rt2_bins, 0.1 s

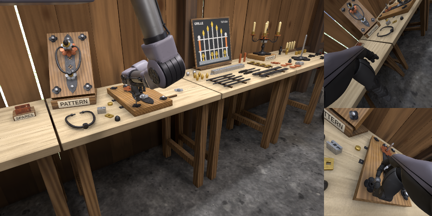R 400 -394 893, 7 -1 -100, 97 -25 7, 5, tips 16 31 108, 22 58 110, 5 45 63, -12 43 55, -28 40 51. L 160 220 974, 0 0 -100, -88 48 0, 96, tips 15 12 123, 26 -105 124, 5 -106 125, -16 -106 122, -40 -102 103. Base. Camera -537 14 1323, 77 -47 -43, -53 -85 -3

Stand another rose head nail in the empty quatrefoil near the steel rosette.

0 128 128 127 127 129 128 255 128 128 128 128 127 128 128 128 128 128 128 128 128 128 128 128 128 128 128 128 128 0 128 128 128 128 128 128 128 128 128 128 128 128 128 128 128 128 128 128
